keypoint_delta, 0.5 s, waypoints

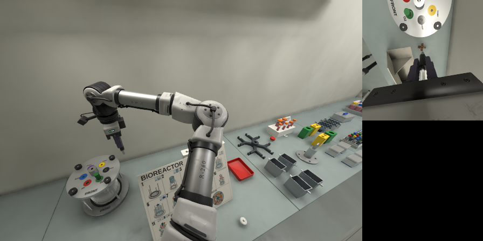R -266 371 377, 1 100 0, -47 1 88, 17. Base. Camera 700, 0 56 83, 100 0 0

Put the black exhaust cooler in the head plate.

R412530470493501516504501484 B500500500
